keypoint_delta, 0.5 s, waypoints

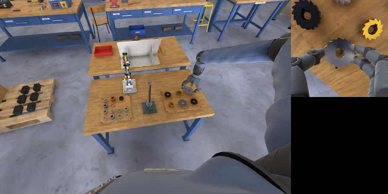R 404 879 751, 0 100 1, -86 -1 51, 70, tips 0 -47 175, 15 47 178, -15 44 177. Base. Head -11 52. Camera 929, 0 80 61, 100 1 0

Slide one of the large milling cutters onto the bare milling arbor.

R385361454489501513509501486t500519496i500484498m500487498 B500500500
